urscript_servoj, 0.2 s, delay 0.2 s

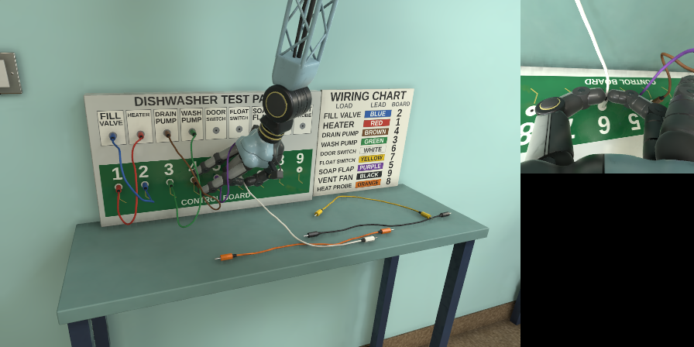R joints -10 57 -5 107 -4 -14 -63, 815 69 97, 52 2 -86, 21 97 15, 3, tips 0 -15 157, 30 122 160, 0 11 159, -30 123 158. Torso joints 705. Camera 117 626 450, 70 -62 -34, -66 -75 3
servoj([-0.1709, 0.9910, -0.0848, 1.8619, -0.0693, -0.2531, -1.0975])
rq_move(251)
set_thumb([0.000, -0.015, 0.157])
set_index([0.030, 0.122, 0.160])
set_middle([0.000, 0.011, 0.159])
set_ring([-0.030, 0.123, 0.158])
set_torso([0.705])

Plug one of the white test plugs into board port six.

servoj([-0.1637, 0.9911, -0.0828, 1.8474, -0.0752, -0.2368, -1.0984])
rq_move(255)
set_thumb([0.000, -0.004, 0.151])
set_index([0.030, 0.111, 0.169])
set_middle([0.000, -0.006, 0.150])
set_ring([-0.030, 0.110, 0.167])
